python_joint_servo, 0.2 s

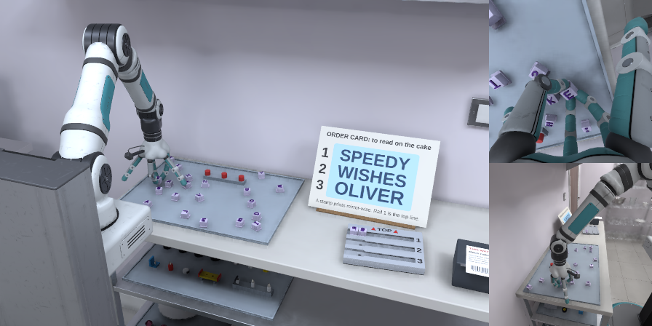R joints -16 44 95 0 41 5, 607 156 31, 0 0 -100, 98 18 0, 19, tips 0 -18 146, 106 -34 135, 9 14 146, -10 14 146, -106 -34 135. Torso joints 750. Base. Camera -716 -707 860, 83 34 -45, 37 -93 -2
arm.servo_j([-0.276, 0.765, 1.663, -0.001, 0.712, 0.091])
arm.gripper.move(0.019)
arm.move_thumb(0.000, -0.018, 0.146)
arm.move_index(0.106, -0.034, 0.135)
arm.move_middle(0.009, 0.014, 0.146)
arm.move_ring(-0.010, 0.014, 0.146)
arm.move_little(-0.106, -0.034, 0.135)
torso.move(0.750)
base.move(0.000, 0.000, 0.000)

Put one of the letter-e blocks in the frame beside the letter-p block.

arm.servo_j([-0.240, 0.695, 1.705, 0.000, 0.742, 0.055])
arm.gripper.move(0.003)
arm.move_thumb(0.000, -0.008, 0.141)
arm.move_index(0.101, -0.032, 0.138)
arm.move_middle(0.005, 0.006, 0.142)
arm.move_ring(-0.005, 0.007, 0.142)
arm.move_little(-0.101, -0.033, 0.140)
